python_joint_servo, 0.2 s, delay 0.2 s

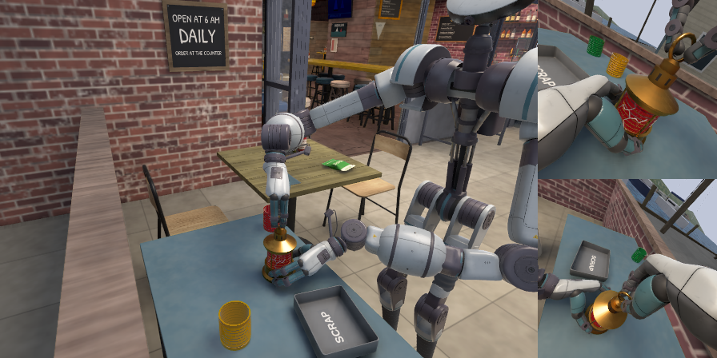R joints 59 44 -54 103 68 -63 -7, 677 -118 200, 1 1 -100, 60 80 2, 6, tips 20 45 153, 34 71 155, 9 73 154. L joints 30 19 -57 96 -26 -51 132, 667 -106 26, 50 -67 -55, -81 -59 -1, 87, tips 25 -5 153, 35 -110 154, 11 -115 154. Torso joints 559. Camera 1137 555 694, -49 -77 -41, -85 53 2
right.servo_j([1.029, 0.770, -0.945, 1.792, 1.188, -1.100, -0.122])
right.gripper.move(0.006)
right.move_thumb(0.020, 0.045, 0.153)
right.move_index(0.034, 0.071, 0.155)
right.move_middle(0.009, 0.073, 0.154)
left.servo_j([0.524, 0.336, -1.002, 1.679, -0.458, -0.885, 2.302])
left.gripper.move(0.087)
left.move_thumb(0.025, -0.005, 0.153)
left.move_index(0.035, -0.110, 0.154)
left.move_middle(0.011, -0.115, 0.154)
torso.move(0.559)

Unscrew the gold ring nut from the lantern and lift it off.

right.servo_j([1.041, 0.764, -0.941, 1.762, 1.265, -1.107, -0.234])
right.gripper.move(0.005)
right.move_thumb(0.021, 0.046, 0.152)
right.move_index(0.034, 0.072, 0.155)
right.move_middle(0.009, 0.072, 0.155)
left.servo_j([0.526, 0.332, -1.002, 1.667, -0.446, -0.882, 2.303])
left.gripper.move(0.073)
left.move_thumb(0.023, -0.041, 0.150)
left.move_index(0.033, -0.090, 0.153)
left.move_middle(0.009, -0.096, 0.153)
